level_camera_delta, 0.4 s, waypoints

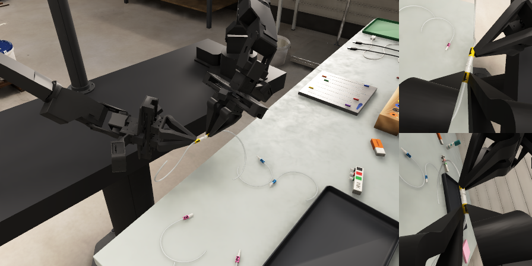R -19 417 497, 97 17 -18, 15 -98 -10, 6. L 27 413 520, -47 82 -32, -64 -7 76, 6. Camera 572, 0 63 78, 100 0 0

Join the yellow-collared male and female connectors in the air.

R501500499500500500522 L500500500500500500494
